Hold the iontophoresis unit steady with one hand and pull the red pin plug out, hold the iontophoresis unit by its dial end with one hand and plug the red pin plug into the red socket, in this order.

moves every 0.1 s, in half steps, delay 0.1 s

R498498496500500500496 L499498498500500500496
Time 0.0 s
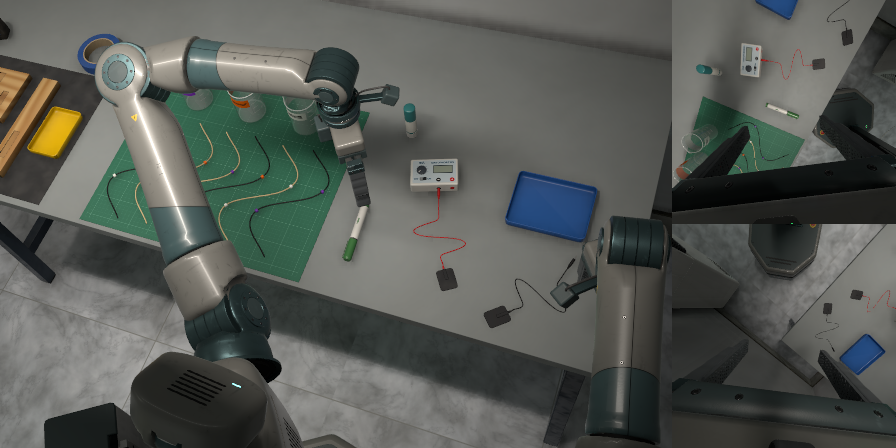C560 R557792361500600500479500598128e532739280 L464804447500600500521500402128e380742461

R495500503502504499500 L504502505499502498500
R488502512504508500488 L514510516500504496488
R478508532512518501500 L531526538501508493500
R465514554520530504480 L552544564501512488488
R451524580528546507500 L568562581500514487500
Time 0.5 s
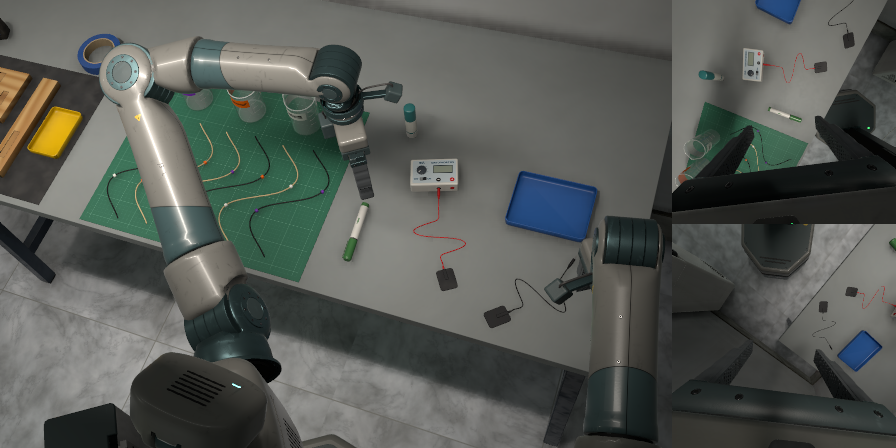C560 R555793364500600503485497599097e532739280 L467806451502600500519499402101e381745462

R438534604534558511481 L575576591501516484488
R428540620539568517500 L575588589500518482500
R422544627541572523480e507528519 L571598586502518481500
R419546628543572526500 L563610574504518480500
R420550630543572531480 L555620565504518480500
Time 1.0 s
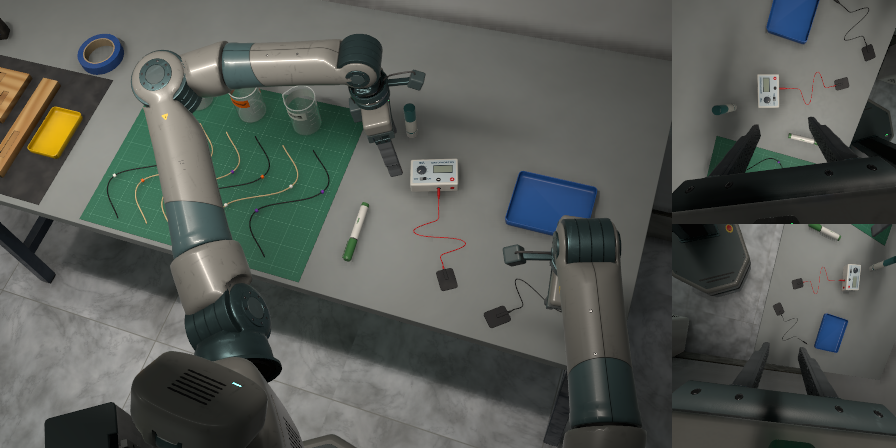C560 R542801387497596528529474592053e534743283 L482824469513599498507497400088e388759469

R420554630543570535500 L541622549505518482500
R421556629544568541484 L527616534505516482500
R422560627543566546500 L516596519505512487500
R422564627544564548500e495546551 L506570508504508489500
R425568619541558549500e489544558 L501540502503506492500
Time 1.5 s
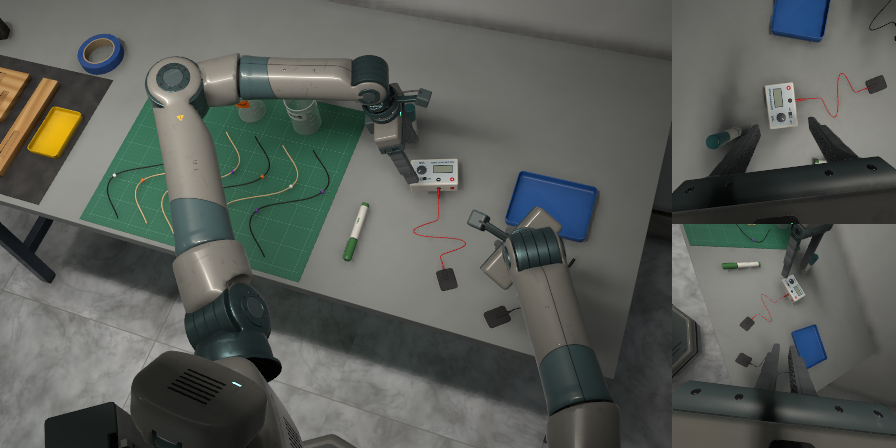C560 R527813413494583556575467557017e534751289 L490847478524597498495499400088e390767471

R431570612539552550500e485544562
R438572599537548551500e487556561 L499504498
R445574590534542550500e495590555
R446578583533538551500e502632547
R452582573532534549500e507678534
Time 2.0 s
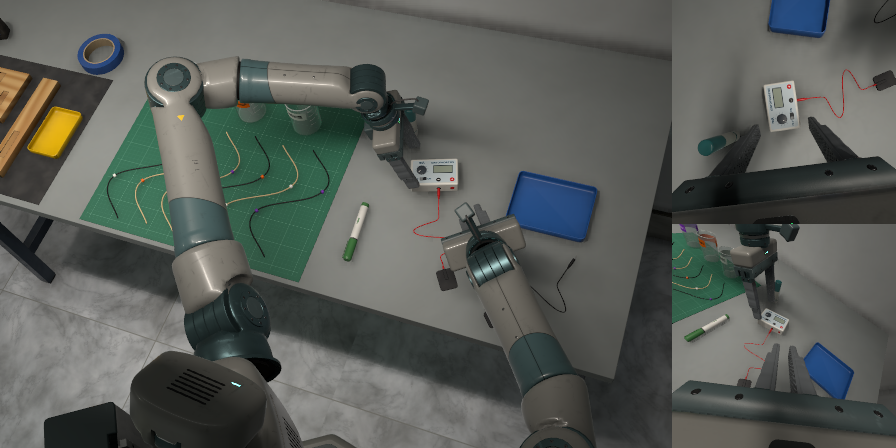C560 R514828436493563577598488519017e532761301 L490851478526596498493500400088e389767471

R459586563532530549500e502712519
R469584547527526545500e493716508
R481576531522522538500e483696497
R490560516518518529500e481654491
R496542506514512520500e482606491
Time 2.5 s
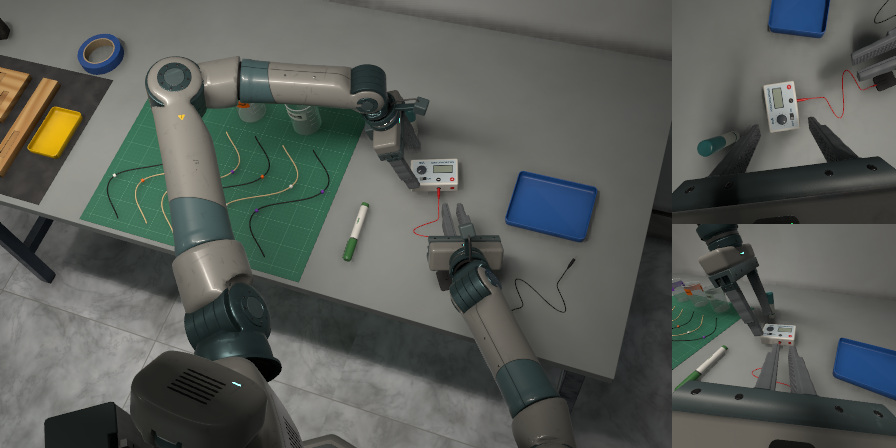C560 R507845447491546589598519501017e532798305 L490851478526596498493500400088e389767471

R498524501e487564495
hold
hold
hold
hold
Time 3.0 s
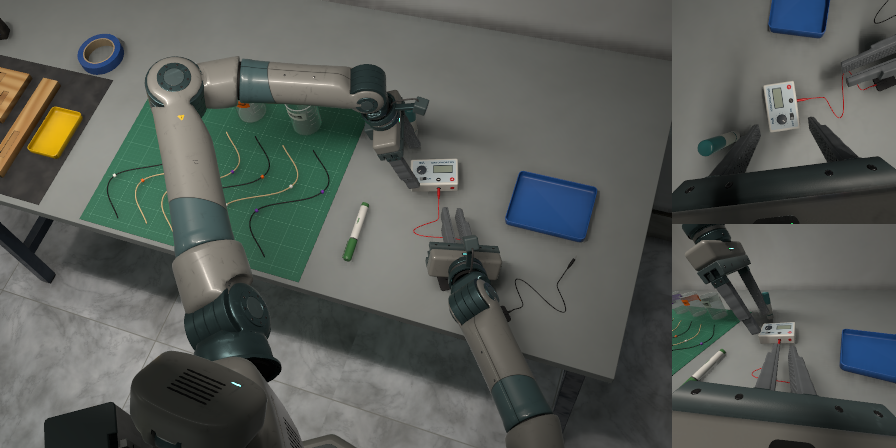C560 R507849448491541591597525498017e530812303 L490851478526596498493500400088e389767471

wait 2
R496496495 L498496496
hold
L498494496
R498496496
L498496496
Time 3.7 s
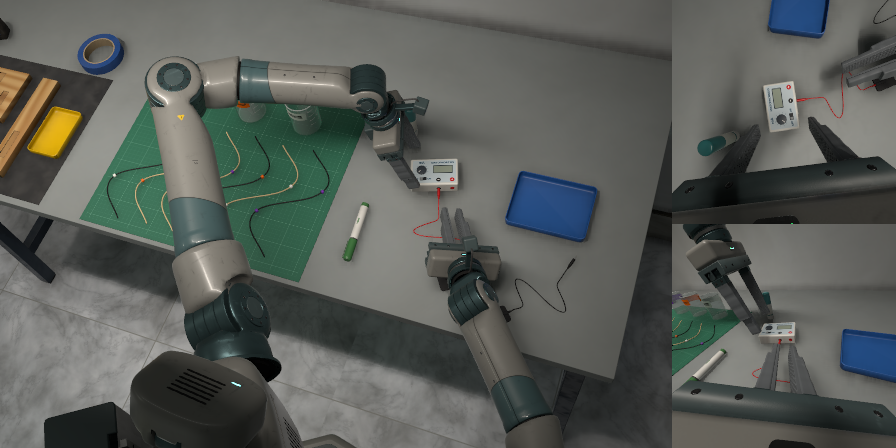C560 R506849447491541591597525498017e530813303 L490851478526596498493500400088e389767471

hold
hold
L497508499
L498520501
L500536500
L502544499501500502500
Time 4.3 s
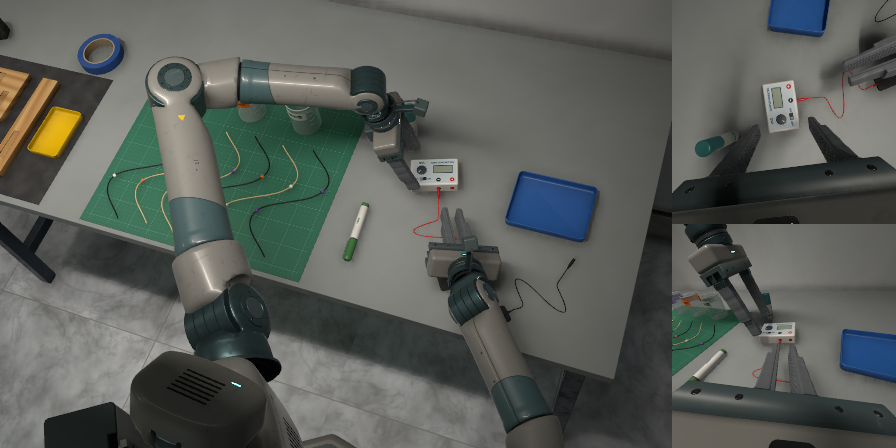C560 R506849447491541591597525498017e530813303 L490853478526596498493500400088e389767471

L504546498
L504540498
L503530496
L501518497
hold
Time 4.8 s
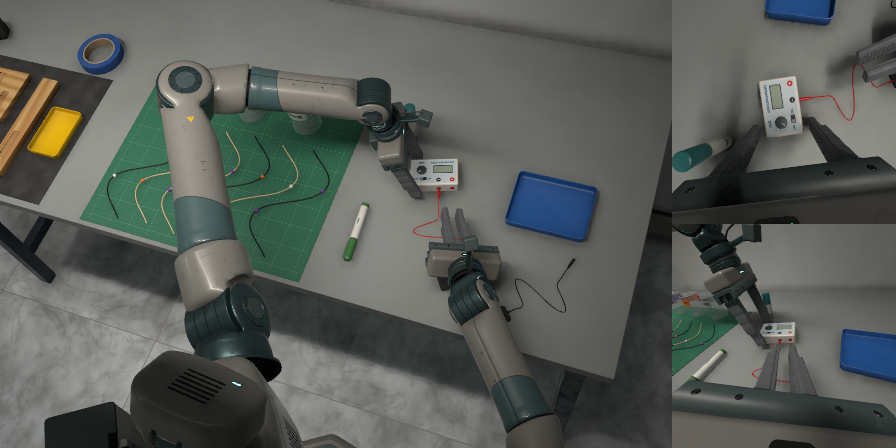C560 R507849447491541591597525498017e530813303 L491861478525597498493500400088e392771473

hold
L497500499
L497498499502500499462
hold
hold
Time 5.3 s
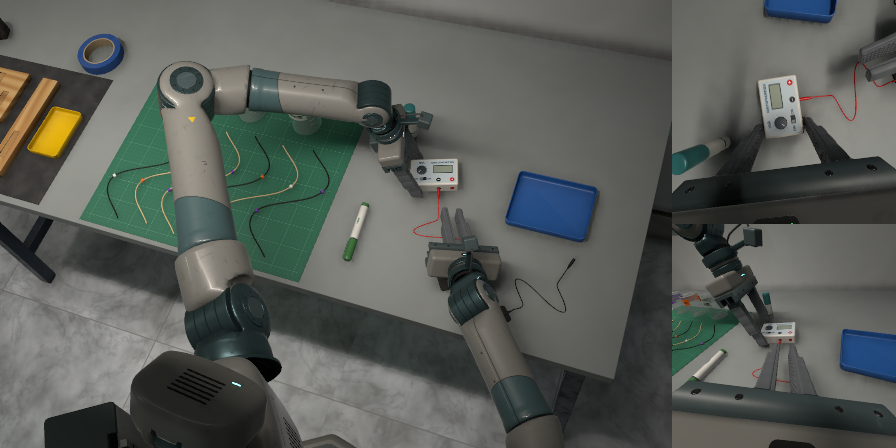C560 R506849447491541591597525498017e530813303 L491862478526597498493500400064e392772473

L499498498
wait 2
L500498487500498500500
L503498474500496500500
L506498455500494500500
L506498446500494500500
